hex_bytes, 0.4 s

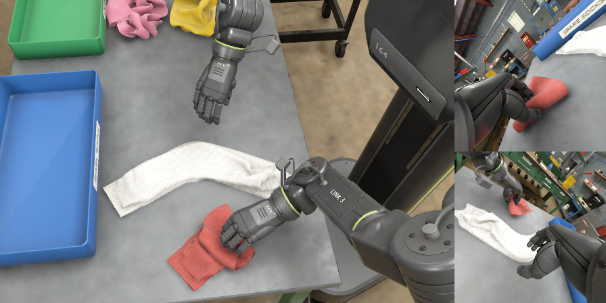R 8 705 536, 0 100 0, -43 0 -90, 40, tips 13 13 104, 17 66 105, 4 66 106, -10 66 102, -23 68 92. L 35 785 293, -34 93 -16, 84 38 39, 18, tips 13 -23 105, 18 -53 107, 3 -53 106, -10 -50 103, -23 -49 92. Base. Camera 1626, 3 85 53, 100 -3 0

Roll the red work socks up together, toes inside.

80080080080080080080A8008008008008008008008008008008008008008008008017F282280A800801FFF8117787D07F384E7EA80083C7F87FC8377FF7FF80E800800800800
